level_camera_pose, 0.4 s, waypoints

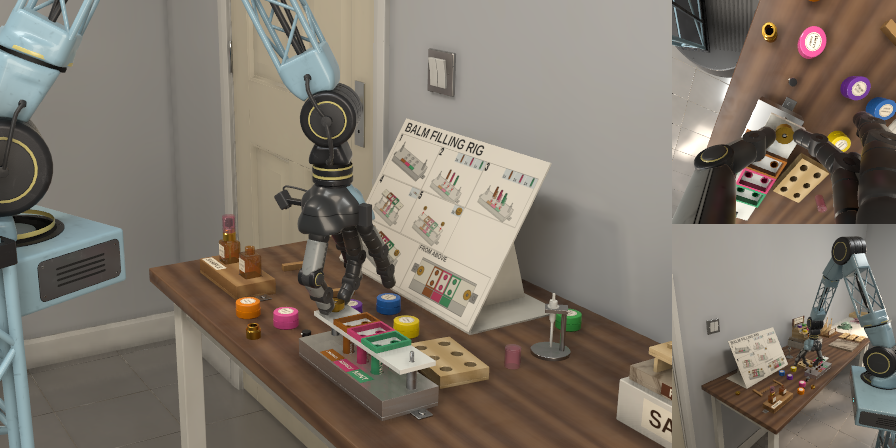R -3 557 1442, 1 100 1, 59 -2 81, 22, tips 0 -23 175, 30 98 175, 0 22 178, -30 102 173. Base. Camera 1452, 0 30 96, 100 0 0
R499639610501600501559498581022t500500500i500500500m500500500r500500500 B500500500

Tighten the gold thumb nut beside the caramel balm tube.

R499639610502600500599498512008t500507498i500496501m500487496r500496502
